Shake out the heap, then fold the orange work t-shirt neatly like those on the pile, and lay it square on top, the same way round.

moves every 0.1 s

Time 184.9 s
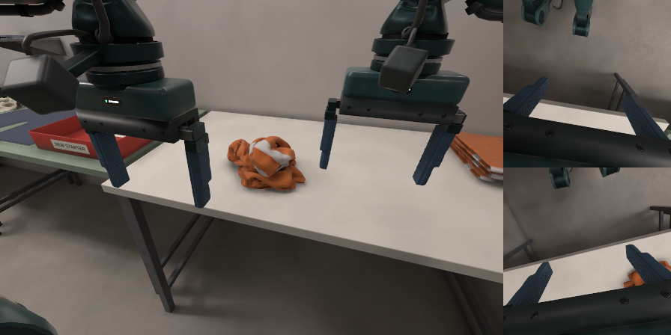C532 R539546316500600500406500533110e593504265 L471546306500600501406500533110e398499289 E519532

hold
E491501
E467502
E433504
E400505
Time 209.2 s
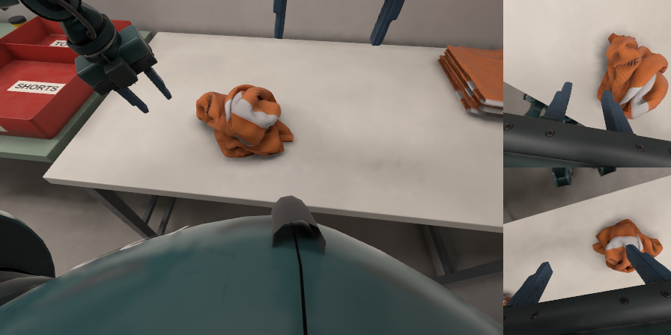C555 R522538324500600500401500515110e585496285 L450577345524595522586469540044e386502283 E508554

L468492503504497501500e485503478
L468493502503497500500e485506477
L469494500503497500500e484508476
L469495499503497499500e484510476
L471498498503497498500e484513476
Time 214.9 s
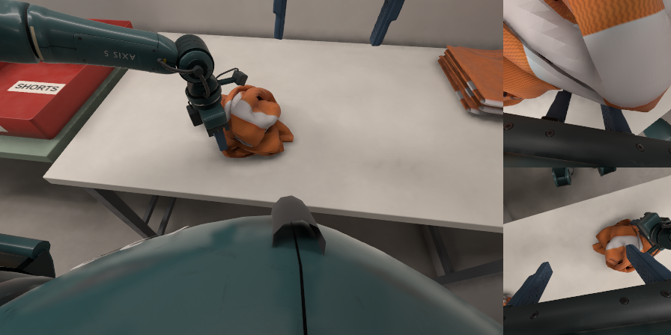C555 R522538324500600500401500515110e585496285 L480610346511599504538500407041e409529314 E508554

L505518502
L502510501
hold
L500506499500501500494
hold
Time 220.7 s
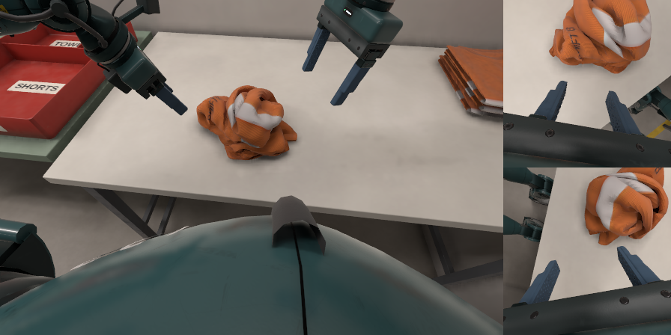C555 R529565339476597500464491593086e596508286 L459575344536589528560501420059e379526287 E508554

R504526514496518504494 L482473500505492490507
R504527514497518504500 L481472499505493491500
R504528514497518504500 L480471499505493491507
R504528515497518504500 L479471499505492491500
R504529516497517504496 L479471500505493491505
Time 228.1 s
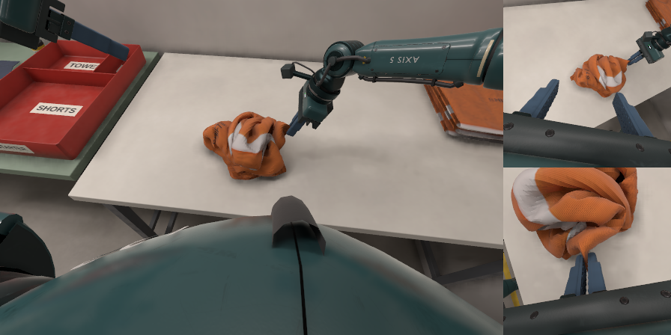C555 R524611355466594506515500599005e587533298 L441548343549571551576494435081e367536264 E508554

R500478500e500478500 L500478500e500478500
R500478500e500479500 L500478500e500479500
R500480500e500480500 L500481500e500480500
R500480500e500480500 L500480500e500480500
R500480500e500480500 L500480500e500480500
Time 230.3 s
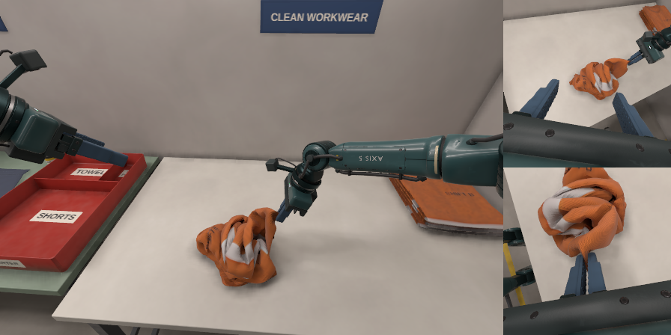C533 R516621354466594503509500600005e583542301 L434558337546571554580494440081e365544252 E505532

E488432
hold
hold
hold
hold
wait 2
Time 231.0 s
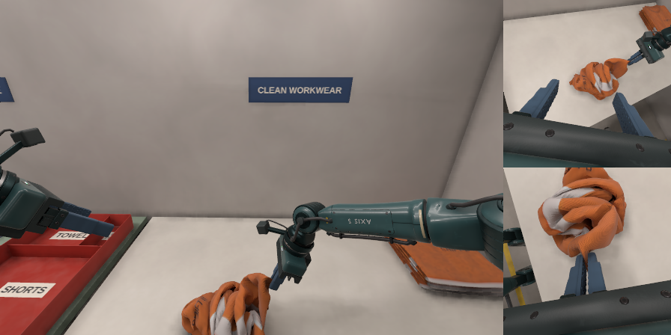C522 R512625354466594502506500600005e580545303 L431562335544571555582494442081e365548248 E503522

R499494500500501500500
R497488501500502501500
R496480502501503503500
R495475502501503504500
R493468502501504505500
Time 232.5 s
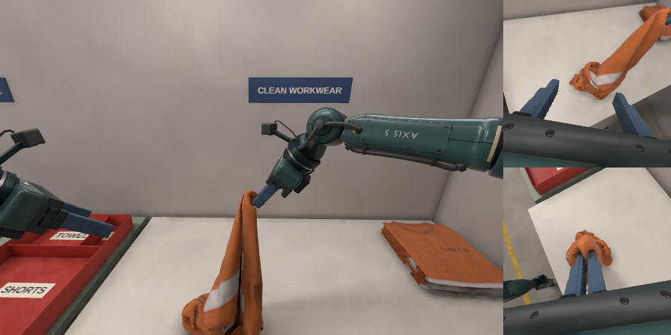C522 R501567358443580519530499595005e587523295 L431562335544571555582494442081e365548248 E503522

R494449502502506508500
R496448503503506508500e501482491
R496449504504506508500e501482490
R497449504505506509500e502484490
R497449503505506510500
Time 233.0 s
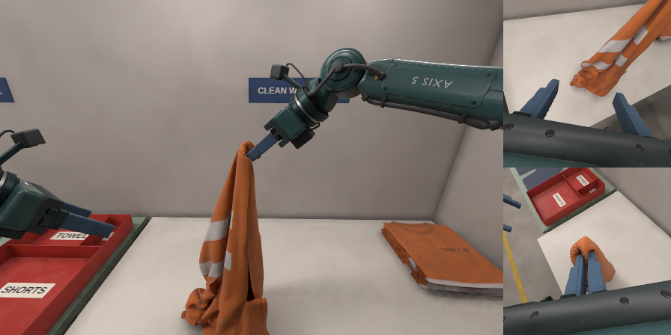C522 R499540360435570530541498591005e587515291 L431562335544571555582494442081e365548248 E503522

R497448503506507510500
R497449503506507509500
R496447504506506509500
R496448503506506509500
R497448503507506510500
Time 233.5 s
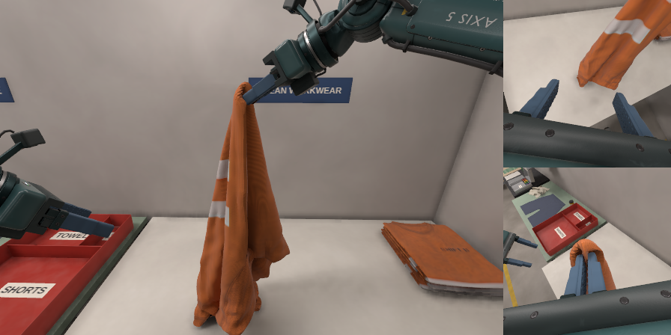C522 R497510361428553546552497585005e586508286 L431562335544571555582494442081e365548248 E503522

R499448503507506510500
R499447503506506510500e492484490
R498447503506507509500
R498447502506507509500
R499448502506506509500
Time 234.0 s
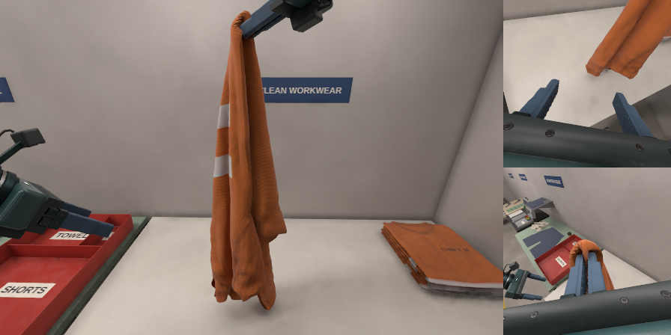C522 R496485363427536558561497579005e582500282 L431562335544571555582494442081e365548248 E503522

R500451503506506509500
R500456503506505508500
R500464501505505507500
R500469501504504506500
R500476501503503505500
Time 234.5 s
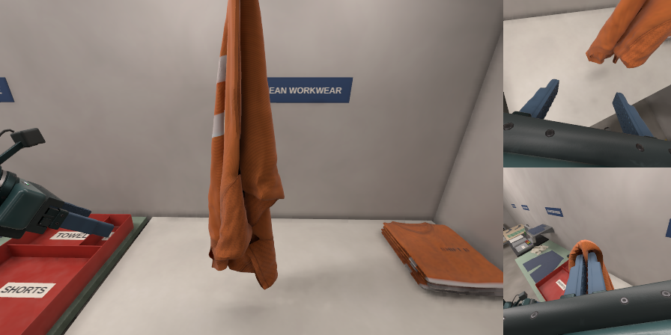C522 R496462364428520567568499573005e575495280 L431562335544571555582494442081e365548248 E503522

R500483501502502503500
hold
R500497500
hold
hold
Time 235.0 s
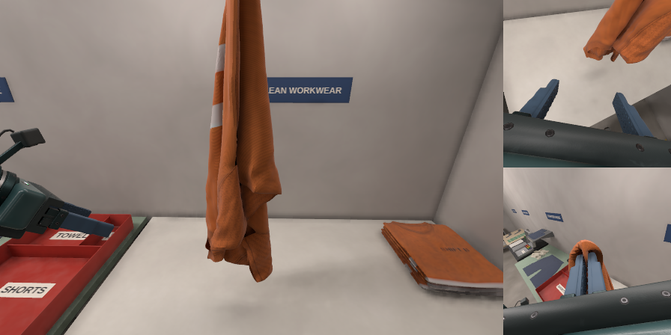C522 R496459364429518568569500572005e573494279 L431562335544571555582494442081e365548248 E503522

hold
hold
hold
hold
hold
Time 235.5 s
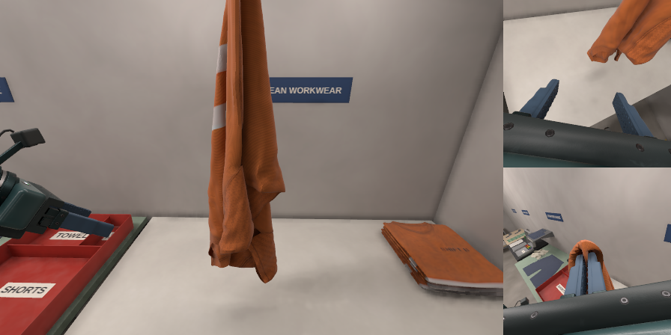C522 R496459364429518568569500572005e573494279 L431562335544571555582494442081e365548248 E503522

hold
hold
hold
hold
hold
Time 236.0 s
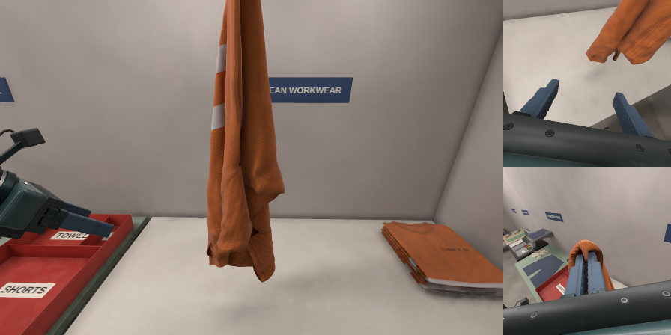C522 R496459364429518568569500572005e573494280 L431562335544571555582494442081e365548248 E503522

hold
hold
hold
hold
hold
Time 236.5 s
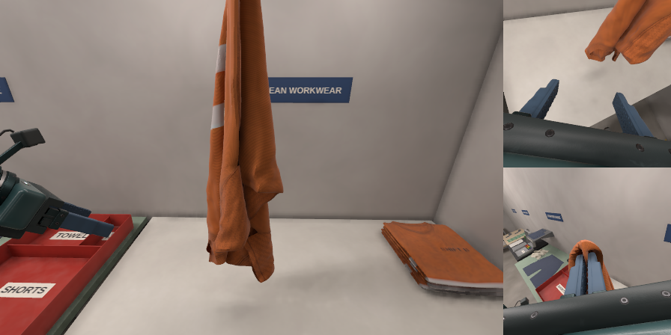C522 R496459364429518568569500572005e573494280 L431562335544571555582494442081e365548248 E503522

hold
hold
hold
hold
hold
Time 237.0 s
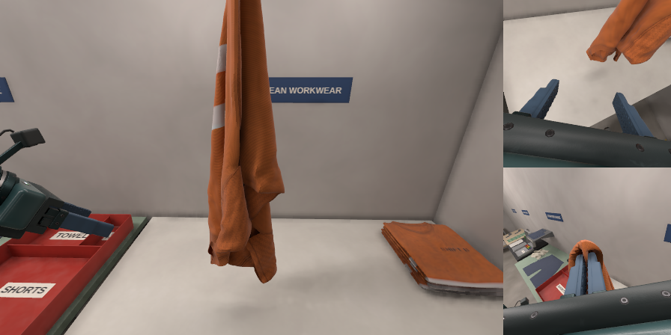C522 R496459364429518568569500572005e573494280 L431562335544571555582494442081e365548248 E503522

hold
hold
hold
hold
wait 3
R501500501500502501500 L501500499
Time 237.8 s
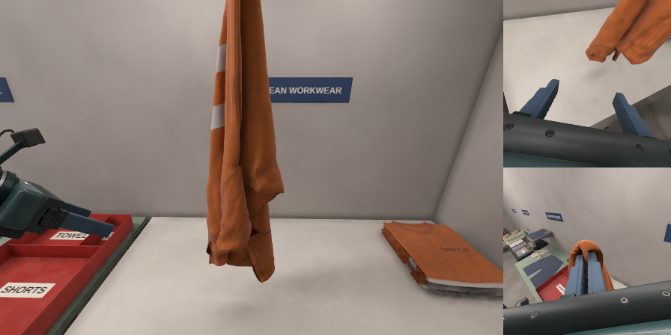C522 R496459364429518568569500572005e573494280 L431562335544571555582494442081e365548248 E503522

R502501501500503501500 L502501499501501499500
R504501502500505500500 L504502499502501499500
R505501503500506500500 L506503499502501499500
R505501503501507500500 L507504499503501498500
R507502505501509500500 L508504499504502498500
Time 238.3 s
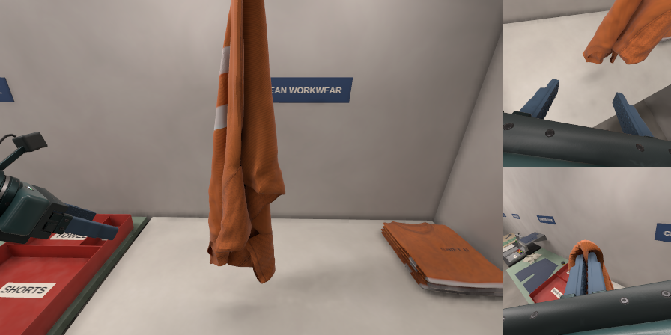C522 R497459365434518573574500567005e574492277 L433563334546569556581494441081e364549247 E503522

R509502505500511501500 L510505499504502498500
R509502505500512501500 L512506498504502497500
R510503505500513500500 L512506498505502497500
R510503505500514500500 L513505498505503497500
R510503505500514500500 L514506498505503496500
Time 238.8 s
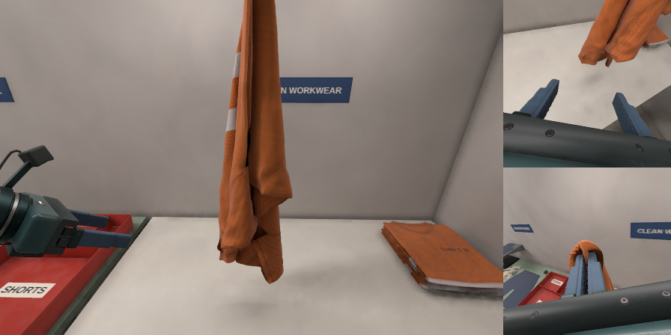C522 R503461368453517586588500548005e572487270 L440566334552561560578495437081e364551245 E503522

R510503504500513500500 L514506499505502496500
R511504504500513500500 L514505499505502497500
R511503504500514500500 L515505498505502497500
R510503503500514500500e490495494 L515505498505503497500
R510503502500514500500e492498499 L514505498505503497500
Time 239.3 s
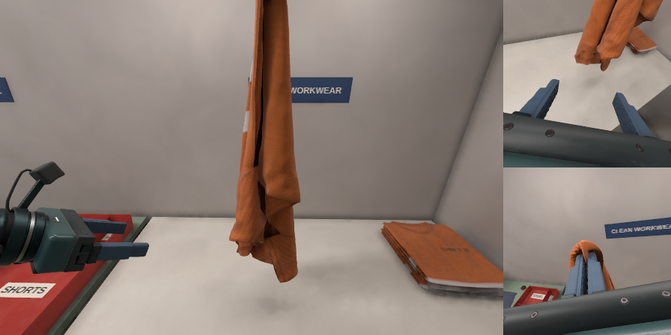C522 R508463370475518595597500525005e567483265 L447569333558552563574497433081e364551245 E503522

R511504503500514500500e492499500 L515505499505502497500
R511503502500514500500e491499500 L516505499505502497500
R510503501501513500500e492500501 L515505499505502496500
R511503501501513500500e492501503 L515504499505502496500
R511504501500514500500e491502504 L516504499505503497500
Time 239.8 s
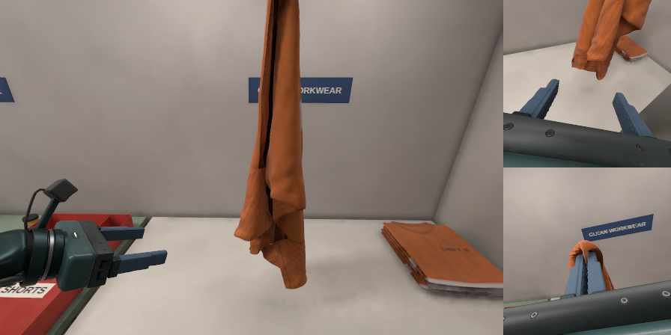C522 R514465371499517599600500501005e563482265 L456572332564542565572498430081e364551247 E503522

R510503500500514501500e490502505 L517504499505503497500
R510503499500514500500e488501503 L517504499505502496500
R510504498500514500500e488502504 L516504499504501496500
R511504498500514500500e489503506 L516504499504501496500
R510504499500513500500e487503505 L517504499504502496500
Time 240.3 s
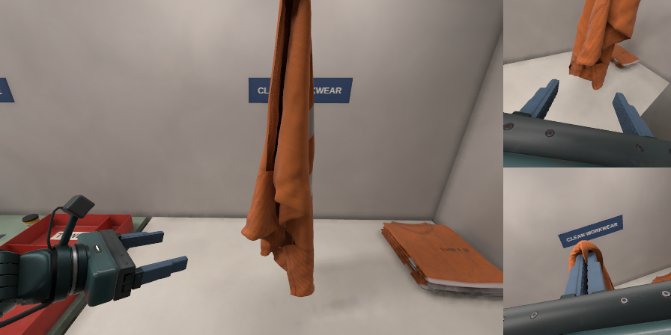C522 R519468371523518596597501477005e557484268 L464574332568533565569500428081e365549253 E503522

R510503498500513500500 L518503499504502496500
R510503497500513500500 L518503499503501496500
R508503497500512500500e491502501 L516502499503501496500e504511513
R506503498500510500500e487504503 L513502499503501497500e503518509
R506502498500508500500e490505503 L510502499502501498500e503522506
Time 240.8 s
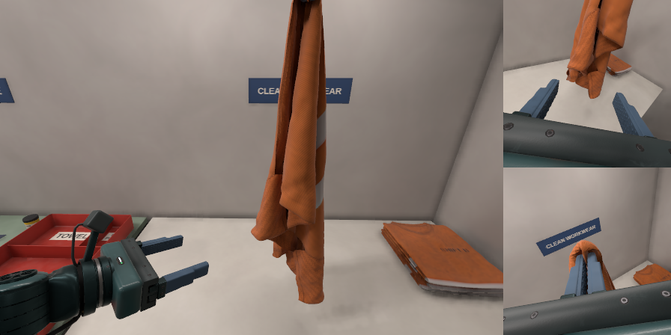C522 R524470370543518589590501457004e550485270 L473576332572524565567500426081e367554261 E503522

R506502498500508499500e492506505 L511502499502501498500e504526506
R507501497501509499500e492505507 L513502500503501497500e506531506
R507503497500511500500 L515502500503501496500e507534506
R508504496500512500500 L516502500503501496500e511538506
R508503495500513500500 L518502499504502496500e514542505
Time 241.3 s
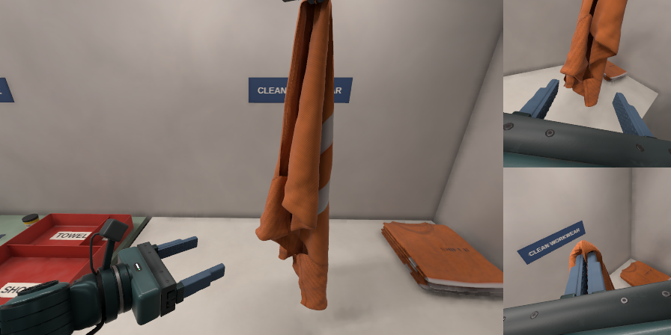C522 R528471368557518580581500442004e545488273 L480577331575517564565500424081e371570264 E503522

R510503494501513500500 L520503499504502496500e517544505
R510504495500513500500e487512511 L520502499504501495500e520542504
R510504495500514500500e486513512 L520502500504501495500e522540502
R509504494500513500500e484512510 L519502500503501496500e523537500
R507502494500512499500 L518502499503501497500e522533500
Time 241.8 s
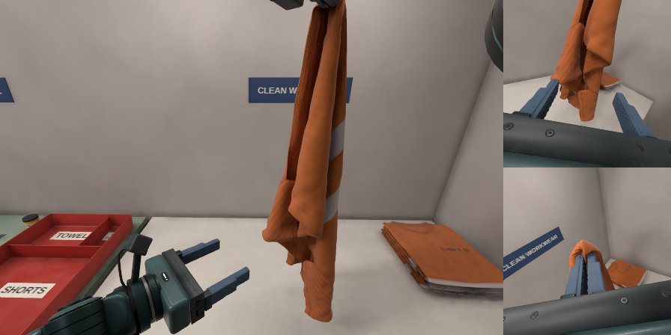C522 R533473365575518564565501424004e537493278 L491578331577507563563500423081e382592266 E503522

R506502494500510499500 L516501499503501497500e521528499
R505502495500509500500 L513501500503501497500e518522498
R505501496500507500500 L511501499502501498500e514517498
R503502497500505499500 L508500499501501498500e512513499
R502501497501504499500 L506500500e509509499
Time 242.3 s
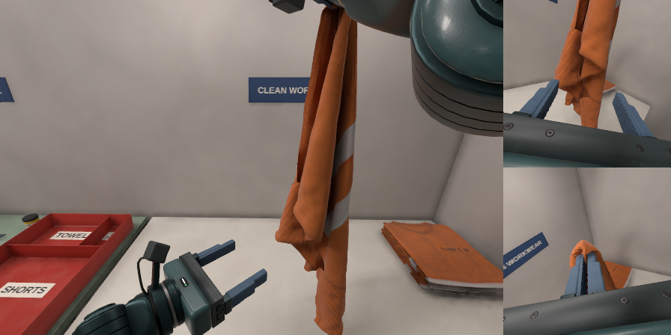C522 R536474363583518553554500416004e530498281 L497578331578501562562500422081e391603265 E503522

hold
R501500499500501500500 L501500500501500500500
hold
hold
hold
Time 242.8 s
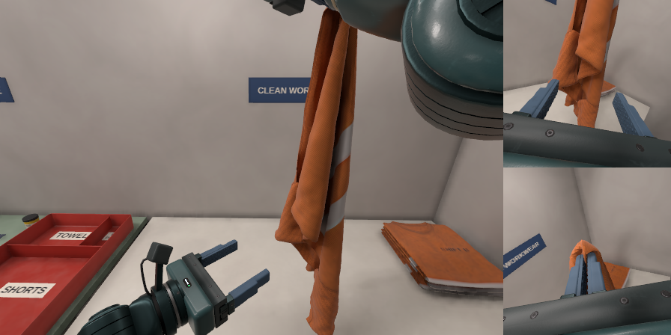C522 R536474363584518551552500415004e530499281 L498579331578500562562500422081e392604265 E503522

hold
L500500499
hold
hold
hold
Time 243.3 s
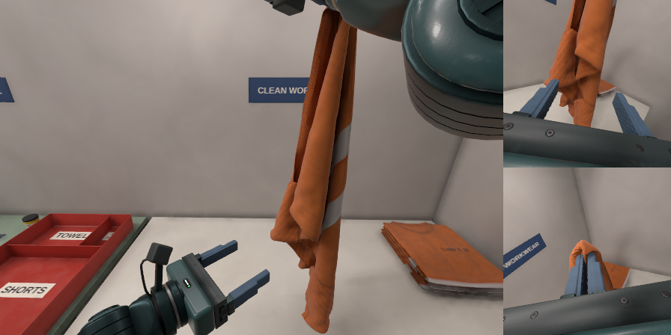C522 R536474363584518551552500415004e530499281 L498579331578500562562500422081e392604265 E503522

hold
hold
hold
hold
hold
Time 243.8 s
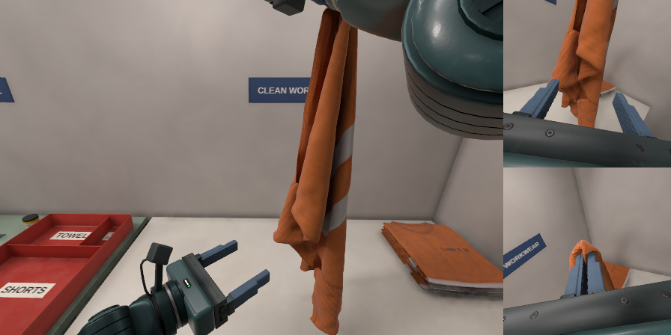C522 R536474363584518551552500415004e530499281 L498579331579500562562500421081e392604265 E503522

hold
hold
hold
hold
hold
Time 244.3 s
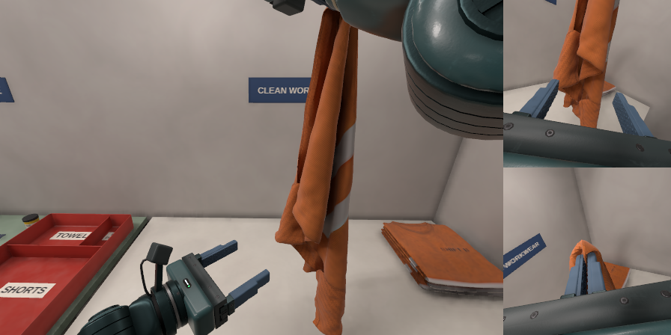C522 R536474363584518551552500415004e530499281 L498579331578500562562500422081e392604265 E503522

hold
hold
hold
hold
hold
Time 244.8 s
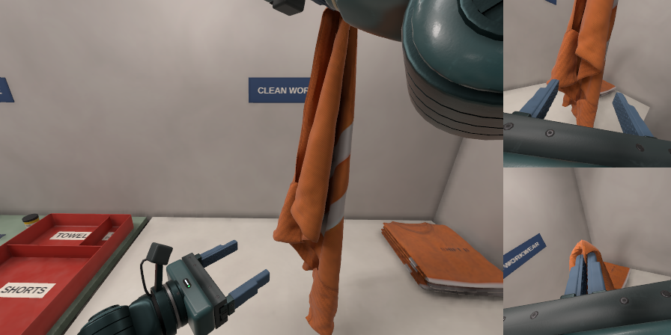C522 R536474363584518551552500415004e530499281 L498579331579500562562500422081e392604265 E503522

hold
hold
hold
hold
hold
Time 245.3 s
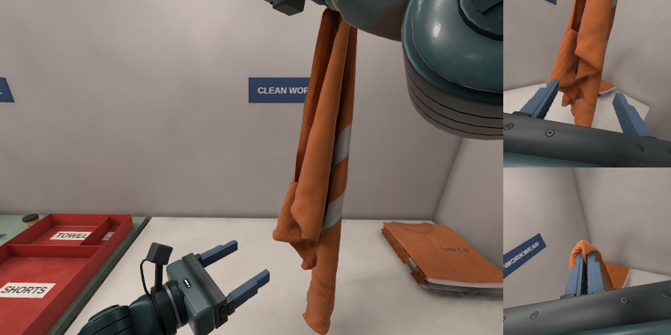C522 R536474363584518551552500415004e530499281 L498579331579500562562500421081e392604265 E503522

hold
hold
hold
hold
hold
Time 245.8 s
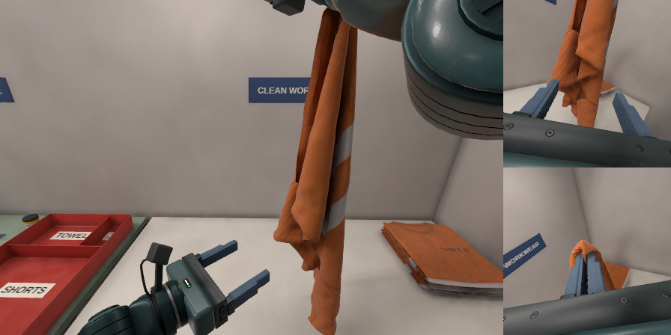C522 R536474363584518551552500415004e530499281 L498579331579500562562500421081e392604265 E503522

hold
hold
hold
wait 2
R500499500500499500500
R501499500500498500500e512493499 L501501500e502503499
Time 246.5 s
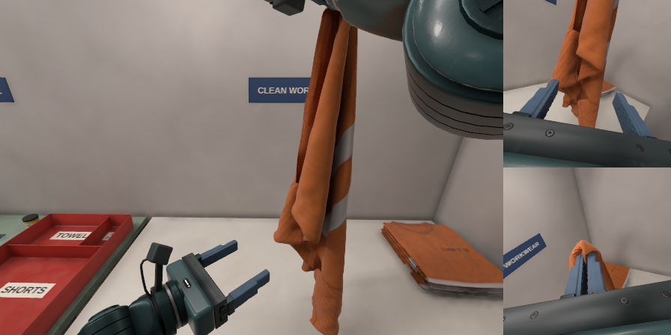C522 R536474363584518552553500415004e530499281 L498579331579500562562500421081e392604265 E503522

R502499500500496500500e519489497 L501502500500501500500e503504498
R503500500500494500500 L501503501499501500497e502503498
R503499500500493500500 L500504501499501500500e501502498
R502500499500492500500 L500506501500501500500e500502498
R502500499500490500500 L501506502500502500500e500501499
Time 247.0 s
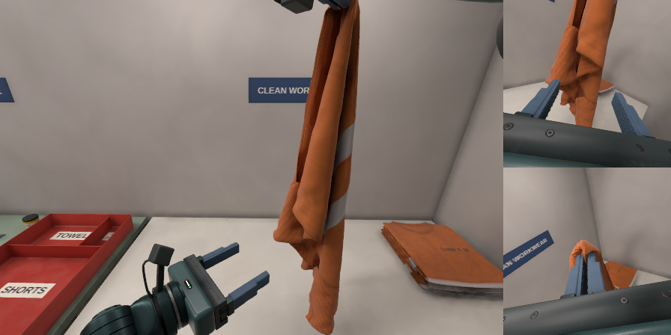C522 R537474363577518561562500421004e542492278 L499581331580500561561500420078e393606264 E503522

R503500499500490500500 L501506502500502501500e500500499
R504499500500490500500 L501505502e500500499
R503500500500490500500 L501507501500501500500e500500499
R502500499500489500500 L501507501499502500500e499500500
R502499499500489500500 L500506502500502500497e499500500
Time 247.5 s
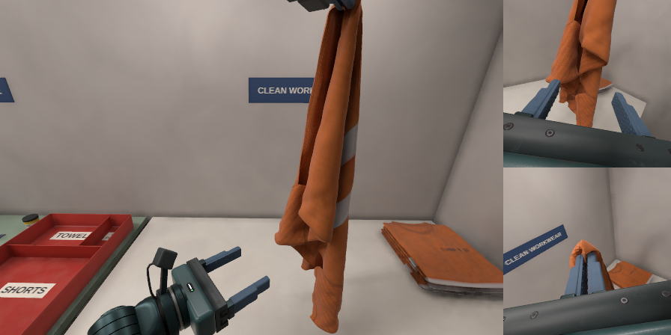C522 R538474362565517574576500434004e556486273 L499584332582501558558500418078e393606263 E503522

R503499499500489500500 L500505502500502501500e499499501
R503499499500489500500 L501506502e499499501
R502500499500489500500 L501506501500502500500e500499501
R502500499500490500500 L501506501500502500500
R502499500500490500500 L501506502
